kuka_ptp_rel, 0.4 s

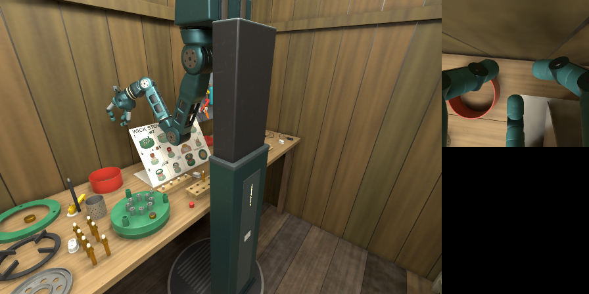R joints -8 17 131 35 -89 134, 523 134 1074, 52 13 -85, -35 -87 -35, 38, tips 0 -27 153, 24 14 152, -24 14 152. Torso joints 721. Base. Camera -479 551 1352, 58 -71 -40, -77 -64 1

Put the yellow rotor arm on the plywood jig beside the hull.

PTP_REL {A1 -5.96, A2 0.37, A3 -4.24, A4 0.05, A5 0.55, A6 -1.27}
GRIP(38.5)
